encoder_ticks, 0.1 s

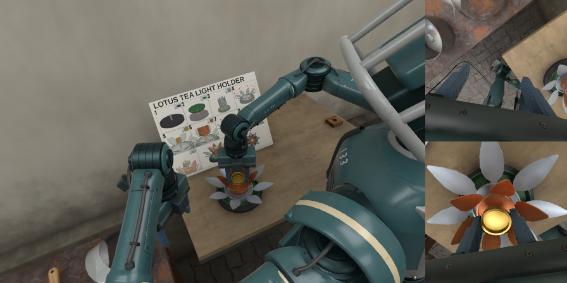R joints 98 1 -101 88 -82 79 -51, 404 78 940, 0 1 -100, -70 -71 -1, 45. L joints 94 79 -74 123 102 -107 68, 341 343 1053, -1 1 -100, 39 -92 -2, 84. Torso joints 386. Base. Camera -4 452 1571, 62 -45 -64, -66 -75 -11
3158,2065,901,3047,1117,2950,1471,45,3114,2948,1212,3442,3204,826,2820,84,386,0,0,2048

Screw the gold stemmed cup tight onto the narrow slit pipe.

3168,2065,890,3052,1124,2939,1808,37,3115,2948,1212,3443,3205,826,2821,84,386,0,0,2048
